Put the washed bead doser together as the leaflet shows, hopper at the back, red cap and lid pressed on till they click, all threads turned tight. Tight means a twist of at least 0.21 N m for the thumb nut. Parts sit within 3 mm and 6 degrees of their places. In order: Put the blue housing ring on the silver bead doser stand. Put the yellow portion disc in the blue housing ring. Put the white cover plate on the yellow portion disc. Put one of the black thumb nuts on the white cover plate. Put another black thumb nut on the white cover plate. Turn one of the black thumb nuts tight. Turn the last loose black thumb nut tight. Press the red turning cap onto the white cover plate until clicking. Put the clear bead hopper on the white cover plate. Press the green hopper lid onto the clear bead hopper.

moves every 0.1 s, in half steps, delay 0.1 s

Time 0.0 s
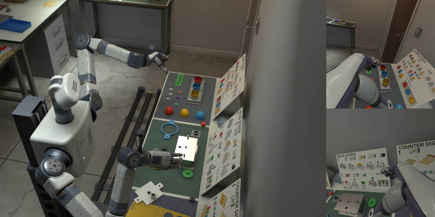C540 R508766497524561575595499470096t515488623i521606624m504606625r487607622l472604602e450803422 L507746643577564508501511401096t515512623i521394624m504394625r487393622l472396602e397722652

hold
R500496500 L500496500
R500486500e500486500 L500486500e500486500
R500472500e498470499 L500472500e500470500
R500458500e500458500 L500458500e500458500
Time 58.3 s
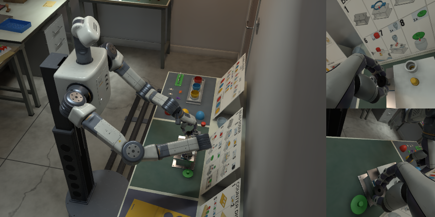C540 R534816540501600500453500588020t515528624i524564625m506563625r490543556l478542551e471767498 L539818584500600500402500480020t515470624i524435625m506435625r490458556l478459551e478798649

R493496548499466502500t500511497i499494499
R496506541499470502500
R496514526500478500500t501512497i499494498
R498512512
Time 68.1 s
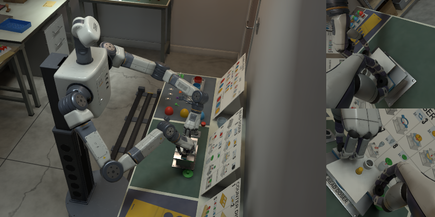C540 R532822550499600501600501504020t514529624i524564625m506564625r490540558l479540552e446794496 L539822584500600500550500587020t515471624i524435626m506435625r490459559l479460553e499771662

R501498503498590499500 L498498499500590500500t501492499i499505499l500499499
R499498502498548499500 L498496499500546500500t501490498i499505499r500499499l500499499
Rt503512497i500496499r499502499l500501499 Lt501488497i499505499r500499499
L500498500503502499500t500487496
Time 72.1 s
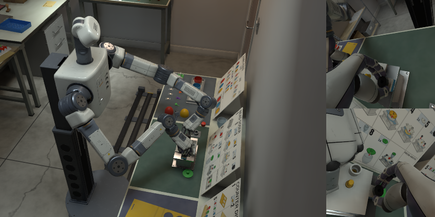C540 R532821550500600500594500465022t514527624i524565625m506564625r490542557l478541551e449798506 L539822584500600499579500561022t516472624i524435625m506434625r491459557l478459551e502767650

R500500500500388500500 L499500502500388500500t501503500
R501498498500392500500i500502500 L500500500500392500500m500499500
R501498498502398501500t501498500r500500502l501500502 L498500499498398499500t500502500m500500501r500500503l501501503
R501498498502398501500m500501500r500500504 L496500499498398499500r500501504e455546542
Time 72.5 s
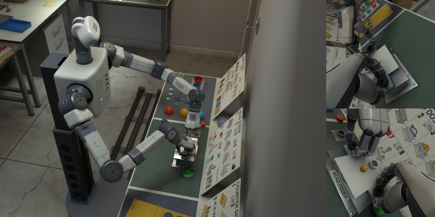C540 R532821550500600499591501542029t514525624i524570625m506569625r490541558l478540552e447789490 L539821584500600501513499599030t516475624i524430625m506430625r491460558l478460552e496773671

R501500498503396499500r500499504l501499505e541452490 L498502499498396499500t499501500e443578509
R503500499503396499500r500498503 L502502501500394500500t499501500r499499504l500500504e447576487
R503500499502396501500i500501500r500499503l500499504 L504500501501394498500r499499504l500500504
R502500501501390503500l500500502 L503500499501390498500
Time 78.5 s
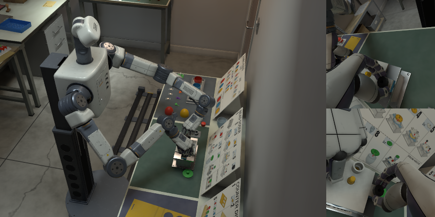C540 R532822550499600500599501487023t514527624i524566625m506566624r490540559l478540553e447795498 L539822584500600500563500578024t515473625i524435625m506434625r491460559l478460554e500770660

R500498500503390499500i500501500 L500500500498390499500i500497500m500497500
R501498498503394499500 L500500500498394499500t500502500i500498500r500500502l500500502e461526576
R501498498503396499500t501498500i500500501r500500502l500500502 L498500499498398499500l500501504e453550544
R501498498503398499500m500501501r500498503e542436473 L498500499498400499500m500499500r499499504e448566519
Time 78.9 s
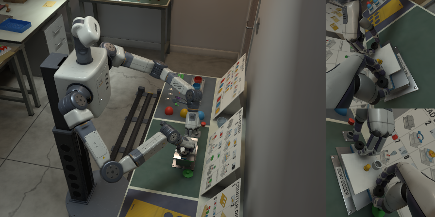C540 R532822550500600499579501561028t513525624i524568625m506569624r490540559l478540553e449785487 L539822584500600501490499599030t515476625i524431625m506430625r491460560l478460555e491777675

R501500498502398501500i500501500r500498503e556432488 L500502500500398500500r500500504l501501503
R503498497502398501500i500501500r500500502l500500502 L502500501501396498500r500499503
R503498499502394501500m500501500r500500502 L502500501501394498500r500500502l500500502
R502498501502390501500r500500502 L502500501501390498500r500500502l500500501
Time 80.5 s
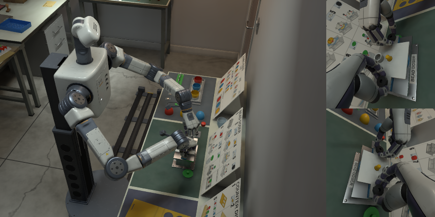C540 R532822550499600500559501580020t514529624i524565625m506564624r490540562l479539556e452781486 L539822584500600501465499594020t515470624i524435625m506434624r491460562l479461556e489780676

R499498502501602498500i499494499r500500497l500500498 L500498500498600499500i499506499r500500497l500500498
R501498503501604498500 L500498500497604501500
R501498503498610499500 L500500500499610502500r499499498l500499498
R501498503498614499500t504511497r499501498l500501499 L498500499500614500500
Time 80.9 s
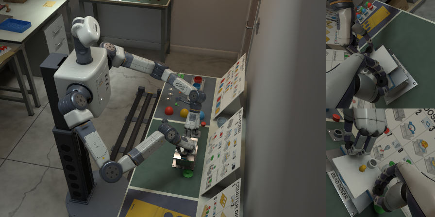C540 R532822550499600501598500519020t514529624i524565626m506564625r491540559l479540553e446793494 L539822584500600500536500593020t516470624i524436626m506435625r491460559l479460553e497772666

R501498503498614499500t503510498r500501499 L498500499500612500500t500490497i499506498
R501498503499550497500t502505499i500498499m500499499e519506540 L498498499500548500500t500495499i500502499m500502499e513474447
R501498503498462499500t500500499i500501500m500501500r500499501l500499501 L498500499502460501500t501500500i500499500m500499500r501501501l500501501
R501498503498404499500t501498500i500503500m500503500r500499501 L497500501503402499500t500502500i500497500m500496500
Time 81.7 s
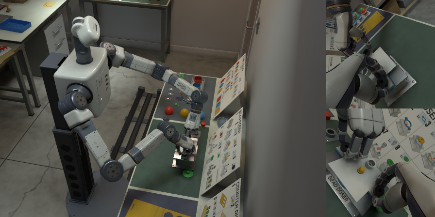C540 R532822550500600499596501528029t514525624i524569625m506568624r491540558l478539553e446791492 L539822584500600501527499596029t515475625i524431625m506431625r491460559l478460553e497772668

R503498499502400501500m500501501r500501505e531448474 L498500499498400499500r500500502l500500504e451556537
R503498499503400499500l500501504 L498500499498400499500r500500502l500500502e441578507
R503498499503398499500t501500500r500500503l500500503 L502500501501398498500r500500502l500500502
R503498499502394501500r500500502l500500504 L502500501501394498500r500500502e463558471
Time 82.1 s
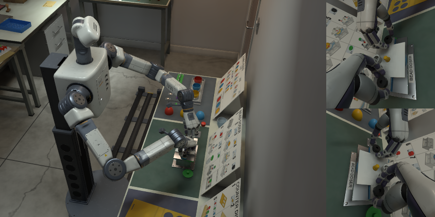C540 R532822550500600499554501584031t514524624i524571625m506570625r491540562l479540555e452781487 L538822584499600500457499590032t515477625i524429625m506429625r490460562l478461558e488781676

R502498501502392501500i500499500r500500502 L503500499501392498500r500500502
R502498501502388501500 L503502499501388498500
R500500500500386500500r499500502e582446579 L502500501503386499500r500499502
R500498500500396500500t500504500i500495500m500495500 L500500500503394499500t500494500i500505500m500504500
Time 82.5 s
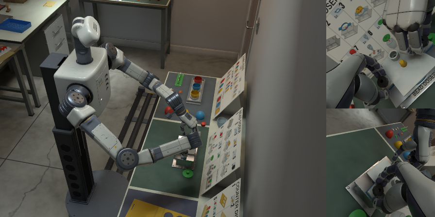C540 R532822550500600500478500597031t515524624i524570625m506570625r491540565l479539559e467774497 L539822584499600499406499533032t515477625i524429625m506429625r490461565l479461559e481793666

R500496500499468502500m500496500 L498498499503466499500t500488500i500512500m500512500
R500500500497556501500t500505499i499497499m500497499r500500499l500500499 L498500499503554499500t500491500i500509500m500509500
R499502497497604501500t500507500i500494500m500495500r501500500l500499500e432540416 L499500502503602499500t500496498i499501499m500501499r500500499e515466591
R498500499500614500500t500499500i499500500 L497500501501614498500t500491497i499500499m500501498r500500497l500500498
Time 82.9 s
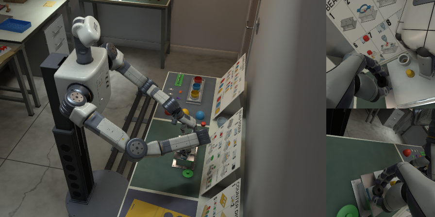C540 R533822550500600500456500590024t515527624i524566625m506566625r490540566l479540559e471770502 L539822584499600499401499510021t516472626i524436626m506435626r490460566l479461559e480795660

R500500500500612500500t501500500i500501500m501500500 L499500502498612499500t500488496i499502498m500503497
R500500500501608498500t502504499i499500499m500499499r499500499l500500499 L502500501498608499500t500491497i499504499r500500497l501500497
R499500502503604499500t502510498i499496499m500498498r499500497l501500497e433548474 L500498500498606499500t499490497i499506498m500507498r500500497
R497500501503602499500t502511497i499495499m500496498e442556496 L501498498498604499500l501499498e545434510
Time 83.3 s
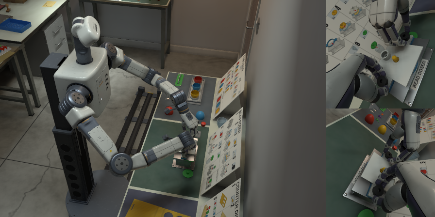C540 R533822550499600499534501594023t514527624i524566625m506565625r491540566l478539559e457777487 L539822584499600501438499578021t516470624i524434625m506434625r490460563l479460557e485786674

R499500502501602498500t502512497i500495499m500495498r500500497l501501497 L500498500498602499500r500500497l500500498e551432491
R499498502499600497500i500495499r500500497l501501497 L502498501498598499500i500504499m500505498l500500498
R499498504501602498500t503510498 L502498501497600501500r500500497l500500498
R501500504501608498500r500500497l500500498 L500498500499606502500
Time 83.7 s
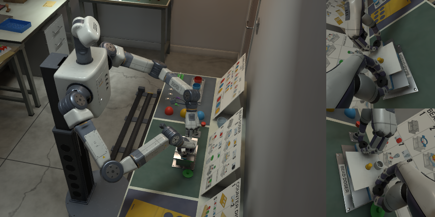C540 R532822550499600500592501540021t513529624i524565625m506565625r490540561l479540555e447789490 L539822584500600501516499599020t515470624i524436625m506434625r491460560l479460554e496773668

R501498503500612500500m499494498r500501497l500500498 L501498498500612500500r500499498l500499498
R501498503498616499500 L499498497500614500500
R501498503498608499500t504511497r500501498l500501498 L499498497499606502500
R501498503499566497500 L498498499501566503500r499499499l500499499
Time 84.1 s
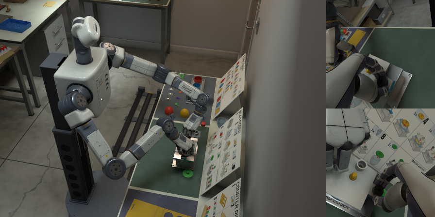C540 R532822550499600501592501462021t514528624i524564625m506564625r490540558l479540553e450798508 L539822584500600499581500558020t516471624i524436625m506434625r491459557l479459552e502766646

R501498503499526497500 L498498499502526501500
Rm500496499r500501499l500501499
Lr500499499
hold
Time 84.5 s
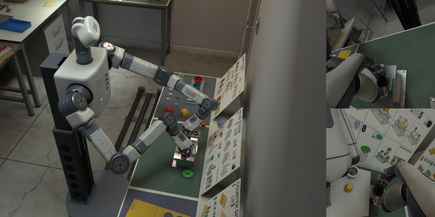C540 R532822550500600501583500444021t514528624i524564625m506564625r490541557l478541552e451798511 L539822584500600499591501541020t516471624i524436625m506434625r490458557l478458551e503765642

R501498503500472500500t501505499i500498499m500498499 L498498499502470501500t499495499i500502500m500502499e499506535
R501498503500426500500t500499500i500501500m500500499r500499501l500499500 L498498499502426501500t500501500i500499500m500499500r500501500
R501498503500396500500t500498500i500502500m500503500 L498498499500396500500t500502500i500497500m500497500
R501498503501386498500t500496500i500504500m500505500e479456407 L497498501500386500500t501504500i500496500m500496500
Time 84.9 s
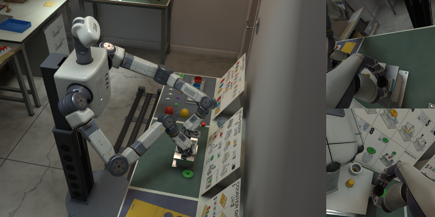C540 R532822550499600500597501475023t515527624i524566625m505564625r490541557l478541551e448795500 L539822584500600501573500569023t514472624i524435625m507434625r490458556l478458551e501769656

R500498500503386499500i500504500 L499500502500386500500t501502500m500497500
R499498497503392499500 L499500502498392499500
R501500498503398499500m500502500r500500502l501500501 L498500499498396499500t500502500i500499500r500501502l500502504e459536564
R503500499502398501500i500501500l501499505e532442470 L498500499498398499500i500499500r500501506l500501503e447562534
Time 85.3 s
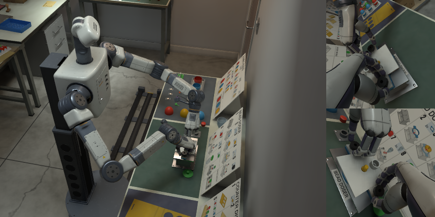C540 R532822550500600499585501553030t514524624i524569625m505569625r490541558l478540551e448785487 L539822584500600501501499600029t515475624i524431625m507430625r490459556l478458551e493775674

R503498499502398501500m501501500r500501505e550430480 L500502500498398499500r500501505l501502506e448566511
R503498497502400501500r500500504 L504500501501398498500i500499500m500499500l501501504
R503498497502398501500l500500502 L502500501503396499500r500500502l500500503
R500500500502392501500r500500502l500500502 L502500501503392499500r500500502l500500502
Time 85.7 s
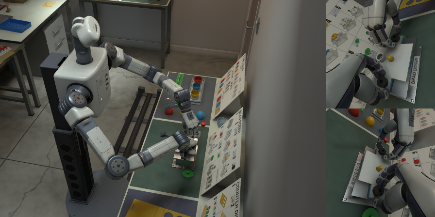C540 R532822550500600499537501593031t514524624i524570625m506570625r490541562l479539556e456775486 L538822584499600500441500581031t515476624i524431625m507430625r490460562l479461557e486785675

R500498500500386500500r500500502 L502502501501386498500r500500502l500500502
R502500501500384500500l500500502 L503500499503382499500r500500502
R502498501499396502500t501504500i500496500m500496500r500500502l500500502 L502500501503394499500t500495500i500504500m500504500r500500503
R500498500499468502500t501511500i500489500m500489500e524480529 L500500500503468499500t500488500i500511500m500511500r500500502
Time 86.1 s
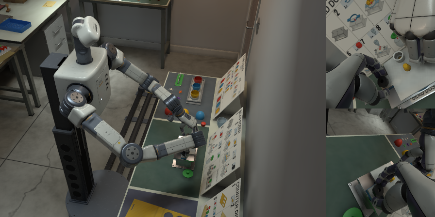C540 R532822550501600500459500591031t514524624i524570625m506570625r490541564l478539558e471770500 L539822584499600499401499513032t515477624i524430625m507429625r490460564l478461559e481794662

R498500499497554501500t500509500i500491500m500492500 L497502501503554499500m500511500
R497502497497604501500t500503499i499500499m500500499l501500500 L499500504503602499500t500498499i499500500m499500500
R497502497499616502500t502507497i499499498m500501498r500500497l501500498 L497502501503614499500t499494497i499499499m499500498r500499498l501500498
R498502499500612500500t504510496i499498498m499499498e426526424 L499502502500612500500t499490496i498502498m500503497r500500497
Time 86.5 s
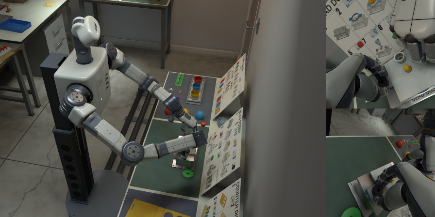C540 R533822550500600500475500597021t513528625i524564626m507564625r490541566l479539559e468771497 L539822584500600500405500530021t516471625i525436626m506435626r490460566l478461559e482793665

R497500501500608500500t504509498m500497499l501500497 L501500503498608499500t499491498r500500497l501500497
R497500503502604501500t504509498i499495499m500496499r499500497e436544471 L502498501498606499500t499491498i499505499m500506498r500500497
R498498506503602499500l500500498e438578510 L500498500498602499500r500500497l500500498e548432509
R499500504501602498500r500500497l500500498e447578527 L502500501498602499500r500500497l500500498e553430492
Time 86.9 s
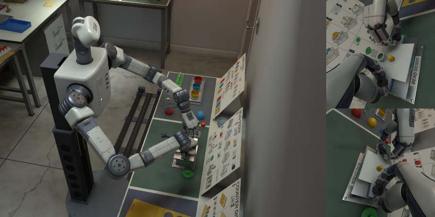C540 R532822550499600500557501582021t513529624i524565625m506565624r490541562l479539556e451782486 L538822584500600501462499593020t515471624i523436625m506434625r490460562l479461556e490779676

R499500504501602498500r500500497l500500498 L504498501498600499500t500490497i500503499r500500497l500500498
R499498504500604500500t505510498l500501498 L502498501499602502500
R501498504498608499500r500501497l500501498 L502500501499606502500r500499497l500499498
R501500504498614499500 L501500498500612500500
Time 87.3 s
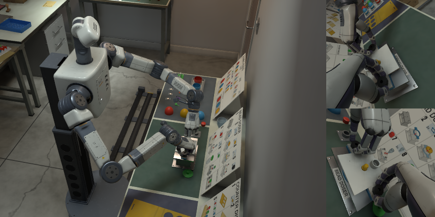C540 R532822550499600500598501522020t514529624i523565625m506564624r490540559l479540554e447793494 L539822584500600501534499594020t516470624i524436625m506434625r491460559l479460554e498771664

R501498504499618497500l500501498 L501500498500616500500
R501498504499596497500t503507499i500497500m500498500 L499498497499596502500t499493498i500503499m500503499l500500499
R503498503499516497500t501502500i500499500m500499500l500500501 L499498497499516502500t500498500i500501500m500501500r500500501l500500501e505488483
R503498503498436499500t500499500i500501500m500501500r500500501 L498500499502434501500t500501500i500498500m500498500
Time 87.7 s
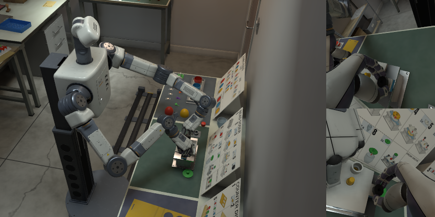C540 R532822550499600501590501457021t514529624i523565625m506564624r490541557l478541552e449798508 L539822584500600499585500553020t517471624i524436625m506435625r491459557l479460552e503766647

R501498503500396500500t501497500i500504500m500504500 L497500501502394501500t499503500i500496500m500496500
R500500500501388498500 L499500502500386500500m500496500
R501500498503392499500i500501500 L500500500500390500500m500498500
R501498498503398499500 L498500499500398500500t500502500i500498500m500499500r500500502l500500501
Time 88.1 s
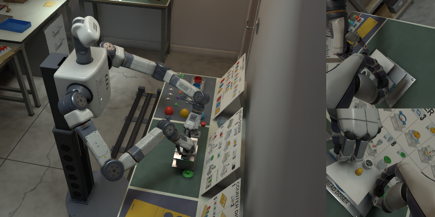C540 R532822550499600499599501517027t514526624i524568625m506568625r490541558l478541553e446793495 L539822584500600500538499592027t516474624i524432625m506432625r491459558l478459553e498771665

R503498499503398499500t500498500i500501500m500501500r500500502l500500502 L498502499498398499500r500501504l500500503e460534552
R503498499503398499500r500500504l500500503e538448480 L498502499498398499500t499502500r500501504e445568520
R503498499502396501500m500502500r500499503l501498505 L500502500500396500500m500499500r500500504l500500503e443580494
R503498499502396501500t501499500i500501500r500500502l501498503 L501502503500394500500r499499503
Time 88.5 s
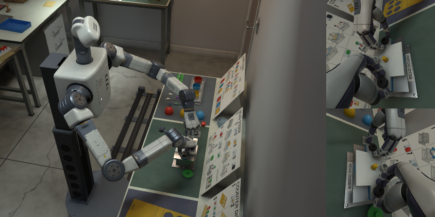C540 R532822550500600499561501579029t514524624i524569625m506569625r490541560l478541555e451783487 L538822583500600500466500594030t516476624i524431625m506431625r491460562l478460556e489780676

R502500501502394501500m500501501r500500502l501499503 L504502501501392498500r500500502l500500502
R502500501500388500500r500500502 L502500501503388499500r500500502l501501502
R500498500500386500500e582450572 L502500501502386501500i500499500
R500498500500386500500r500500502 L502502501502386501500
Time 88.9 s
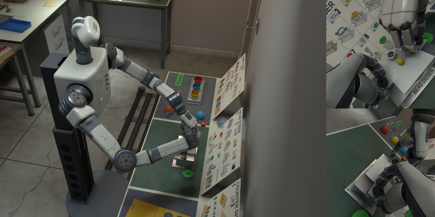C540 R532822550500600500488500599031t515524624i524570625m506570625r490541563l479539559e465775496 L539822584499600499410500543031t515476624i524430625m506430625r490460565l478460558e482792668

R501498498500428500500t500510500i500490500m500489500r500500503 L500502500503426499500t500490500i500509500m501509500
R500500500499514502500t500511500i500489500m500488500 L500500500504512499500t500489500i500510500m501511500
R501500498497584501500t500503500i500497500m500498499e448530433 L499500502504582499500t500490500i500510500m500510500
R498500499497610501500t501504498m500501498r500500499 L497500501503610499500t500498499i499497500m500499499
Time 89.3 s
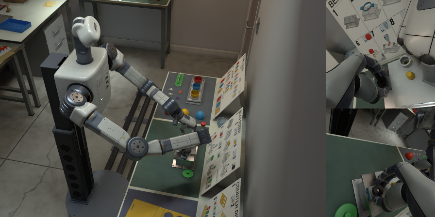C540 R532822550500600501448500585021t515528625i524564626m507564626r490541566l479539559e473770504 L539822583500600499400500501021t515472625i524436625m507435625r490460566l479461559e480796658

R498502499500614500500t502509497i499499498m499498497r500500497l500500498 L497502501500614500500t500493497i499498499m499500498r500500497l500500498
R500500500501612498500t503511497i499496498m499495498 L499502502500612500500t500490496i498501498m500503497
R499500502501606498500r499500497l501500497e431538459 L501500503498606499500t499491497l501500497
R499498502503604499500i499495499m500495499r499500497e438550484 L502498501498604499500t498490498i499505499m500506498r500500497e542440520
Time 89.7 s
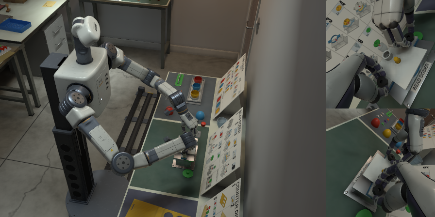C540 R532822550500600499533501594021t514529624i524565625m506565625r491541564l479539557e455779487 L538822584500600501438499578021t517470624i523435625m506434625r490460563l479460557e485785675

R499498502503602499500l501501498 L502498501497604501500t498491498l501500498e554428502
R499498502501600498500t503510498r500500497l500500498 L504498501497602501500r500500497l500500498
R499498502499602497500l500500498e480544531 L504498501498600499500i500504499r500500497l500500498
R501498504500606500500 L503498499498604499500l500500498
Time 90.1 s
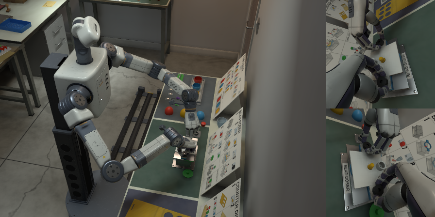C540 R532822550499600500588500548021t514529624i523565625m506564625r490540560l479540555e447788489 L539822584500600500506500600020t516470624i523435625m506434625r491460560l479460555e495774671

R501498504500612500500r500501497l500501498 L503498499500612500500r499499497l500499498
R503498503499614497500 L501498498499616502500
R503498503499616497500 L501498498499616502500l500500499
R501498503498560499500t501505499i500498500m500498500r500499500 L499498497499560502500t499496499i500502500m500503499r501500500e515470433
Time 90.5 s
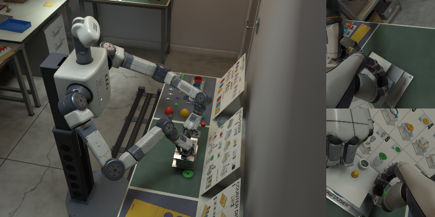C540 R532822550499600501598501481021t514529624i523565625m506564625r490541558l478540553e448796500 L539822584500600500568500573020t516470624i524436625m506434625r490459558l479459553e500770655

R501498503498470499500t500501500i500501500m500501500r500499502l500499501 L499498497500472500500t500501500i500499500m500499500r501501501l500501501
R501498503498408499500t501498500i500503500m500503500e480470418 L498498499500410500500t500502500i500497500m500497500
R499498502499388497500t500496500i500505500m500505500r500500501 L498500499500388500500t500503500i500495500m500496500r500500501
R500500500501386498500 L500500500500386500500e465528604
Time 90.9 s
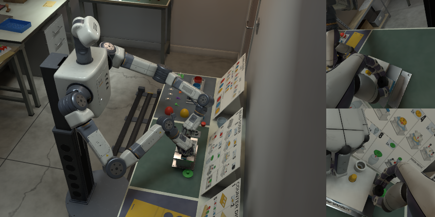C540 R532822550499600500600501495024t515527624i523567625m506566625r490540559l478539553e447793495 L539822584500600500557500582025t516473624i524434625m506433625r491460558l478460553e498771662

R501500498502392501500i500501500m500503500 L500500500499392502500i500499500m500499500
R501500498502394501500i500501500r500500502l500500503 L498500499497396501500t500502500i500499500r500500502l501500502e457536562
R503498499503394499500e535440469 L498502499498396499500m500499500r500501503l501500504e442570530
R503498499503394499500e550432480 L500502500500394500500t499502500r499499504e442578505
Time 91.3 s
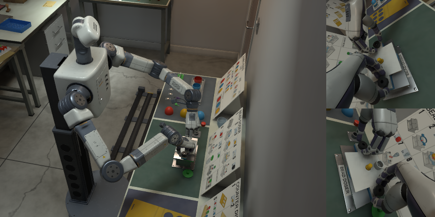C540 R532822550499600499580501560030t514524624i523570625m506570625r490540560l478539554e449785487 L539822584499600500492500600029t516475624i524431625m506431625r491460559l479460554e493776674

R503498497502396501500t501499500r500500502l501500502 L502502501500394500500r499499504l500500504
R503500499502396501500r500500502 L502500501503394499500r499499503l500500502
R502500501502392501500r500500502l501500502 L502502501503392499500r500500502l500500502
R502498501500388500500r500500502l500500502 L502502501503386499500r500500502
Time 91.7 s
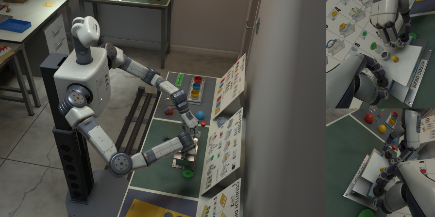C540 R532822550500600500516500599032t515523624i523570625m506570625r490540562l479539557e460775488 L538822584499600500425500566031t515477624i524430625m506430625r490459564l479461558e483789673

R502498501500384500500r500500502 L500502500503384499500
R500500500499392502500r500500502 L501500498503392499500e492526399
R500498500499432502500r500500502 L500500500502430501500
R500498500497474501500
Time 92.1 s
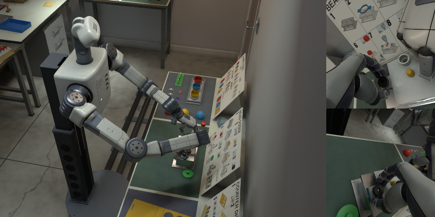C540 R532822550501600501440499580032t515523624i523570625m506570625r490540565l478539559e475767506 L539822584500600498400500492032t515477624i524430625m506430625r490460566l479460559e480797655

L497500501504494499500
hold
hold
R500502500500546500500t500512500i500489500m500488500e474514456 L503502499499546502500t500488500i500511500m500511500e508486547
